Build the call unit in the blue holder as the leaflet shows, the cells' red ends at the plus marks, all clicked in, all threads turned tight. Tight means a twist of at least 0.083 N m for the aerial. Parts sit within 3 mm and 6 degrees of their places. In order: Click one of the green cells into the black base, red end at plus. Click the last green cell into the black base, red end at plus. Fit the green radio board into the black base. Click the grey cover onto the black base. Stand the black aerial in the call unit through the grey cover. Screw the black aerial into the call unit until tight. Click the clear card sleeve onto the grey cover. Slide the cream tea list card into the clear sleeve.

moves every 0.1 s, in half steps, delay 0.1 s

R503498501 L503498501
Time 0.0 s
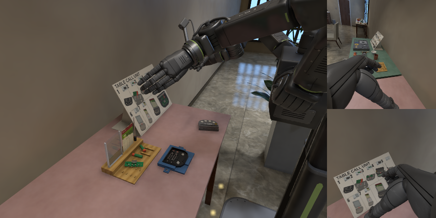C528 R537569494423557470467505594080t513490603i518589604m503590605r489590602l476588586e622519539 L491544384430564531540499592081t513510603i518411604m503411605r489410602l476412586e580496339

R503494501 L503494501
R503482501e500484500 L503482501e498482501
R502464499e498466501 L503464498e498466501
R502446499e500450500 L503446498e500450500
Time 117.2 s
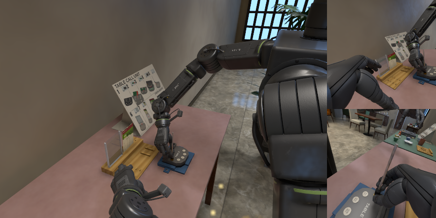C528 R509638417541590486468500405017t512524604i519554606m505554605r492533556l482533550e551550460 L482609353523579558558536427081t513510603i518411604m503411605r489410602l476412586e546599273

R501500495500438500500
hold
hold
hold
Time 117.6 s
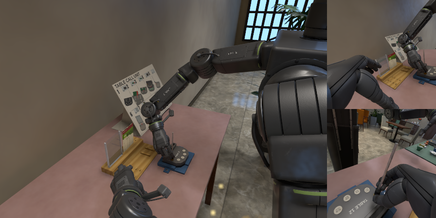C528 R509638417544590500501500400017t512524604i519554606m505554605r492533556l482533550e542552451 L482609352523578558558536427081t513510603i518411604m503411605r489410602l476412586e547599273

hold
hold
Rt500505500i501494500m501495500
hold
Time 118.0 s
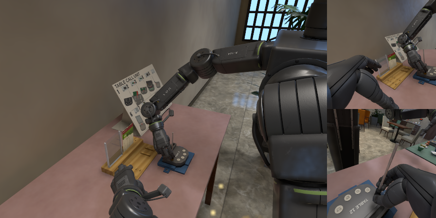C528 R509638417544590501501500400017t512524604i519554606m505554605r492533556l482533550e542553451 L482609353523578558558536427081t513510603i518411604m503411605r489410602l476412586e547599273

Rt500505500i500494500m500495500
Rt500505500i500493500m500494500
Rt500502500i499498500m500499500
Rt501506498i499496498m500497498r500500499
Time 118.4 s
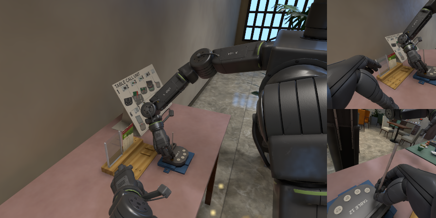C528 R509638417544590501501500400007t512529605i521549607m505550606r492533556l482533550e542553451 L482609352523578558558536427081t513510603i518411604m503411605r489410602l476412586e547599273

Rt501512496i498494497m499495497r500500498l500500498
Rt502515494i498491496m499492496r500500497
hold
Rt502514495i498491497m500491497r500500497l501500498
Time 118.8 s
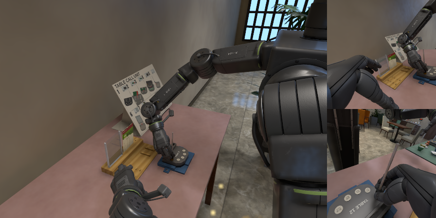C528 R509638417544590501501500400005t512531604i520548606m505550605r492533553l482533548e542553451 L482609353523578558558536427081t513510603i518411604m503411605r489410602l476412586e547599273

hold
Rr500500498l501500498
Rr500500498l500500498
hold
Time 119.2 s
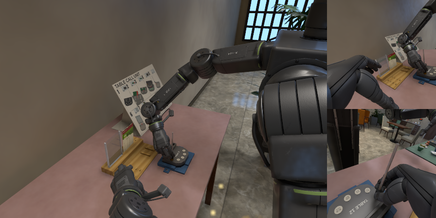C528 R509638417544590501501500400005t512530604i520548606m505549606r492533551l483533546e542553451 L482609353523578558558536427081t513510603i518411604m503411605r489410602l476412586e547599273

R504500502500514500500r500500498l500500498
R502502503500542500500
R503502505500570500500
R504502507500586500500m499492496r499501499l500501499
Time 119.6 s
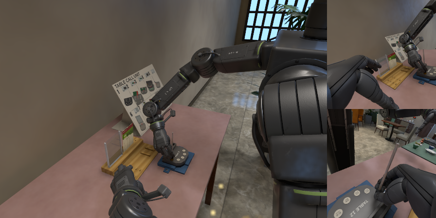C528 R509639417543590495489500401005t512530604i520548606m505549606r492533549l483533544e544552453 L482609352523578558558536427081t513510603i518411604m503411605r489410602l476412586e547599273

R507502508500592500500
R507502508500592500500
R507502505500594500500
R507502505500594500500r500501499l500501499
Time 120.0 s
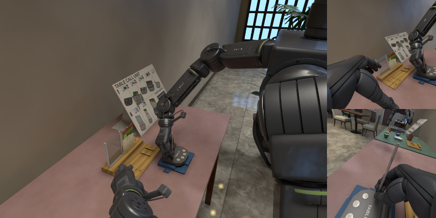C528 R509639417535590475442500419005t512530604i520548606m505549605r491534548l482534543e555550463 L482609353523578558558536427081t513510603i518411604m503411605r489410602l476412586e546599273

R509502504500594500500
R509502504498592501500
R508502502498592501500
R510502501499592498500
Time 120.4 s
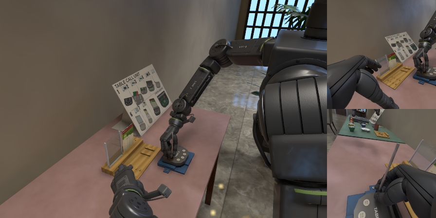C528 R509639417517590460409500459005t512530604i520547606m505549605r492535547l482535543e565547471 L482609353523578558558536427081t513510603i518411604m503411605r489410602l476412586e546599273

R509502500499594498500
R511502499500594500500
R511502499500594500500e546556504
R511502499500592500500
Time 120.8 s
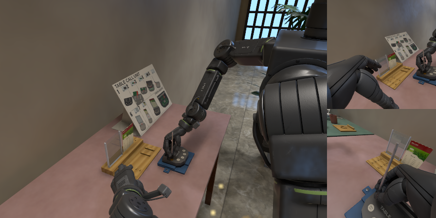C528 R509639417495590456401500511005t512530604i520547606m505549605r492535547l482535543e571548473 L482609353523578558558536427081t513510603i518411604m503411605r489410602l476412586e546599273

R511502499499592498500
R510502497499592498500t501515495r500501499
R510502497500578500500e491558473
R508502498502550499500e488536479
